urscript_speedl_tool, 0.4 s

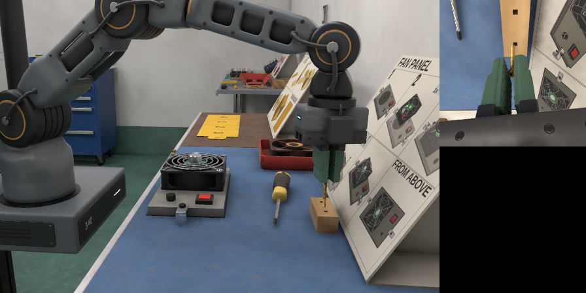R 167 194 600, 0 100 0, 100 0 10, 8. Base. Camera 288, 0 25 97, 100 -1 0

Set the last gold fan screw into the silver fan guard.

speedl(in_tool([0.066, -0.077, -0.051, -0.01, 0.00, -0.04]), a=5)
rq_move(255)
set_base([0.000, 0.000, 0.000])
